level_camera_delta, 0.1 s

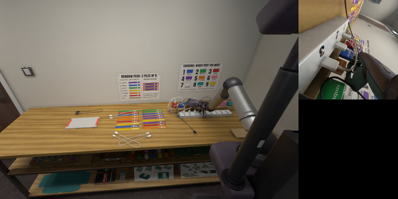R 383 726 1141, -9 28 96, -100 -5 -8, 0, tips 15 36 106, 18 56 108, 7 46 63, -10 43 55, -22 42 51. Base. Camera 823, 0 52 85, 100 0 0

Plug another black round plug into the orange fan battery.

R500501499501500499500t505519488i504481487m500500500r500500500l501499501 B500500500
